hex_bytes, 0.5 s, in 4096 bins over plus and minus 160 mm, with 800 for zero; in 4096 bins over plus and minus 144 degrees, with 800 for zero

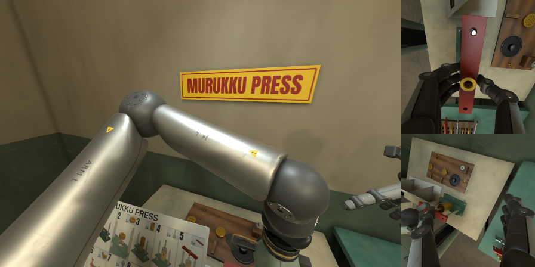R 407 271 237, -30 91 29, 95 29 7, 126, tips 0 -75 145, 23 74 147, 0 74 147, -23 74 147. L 146 427 172, 0 100 0, 37 0 93, 25, tips 0 22 144, 23 -20 146, 0 -21 146, -23 -21 146. Base. Head 22 19. Camera 1416, 0 32 95, 100 0 0

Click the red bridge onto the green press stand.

80080080080080080000080080080080080080080080080080080080080080490E800800800EA2800800800800800800800800800800800800800800800800800
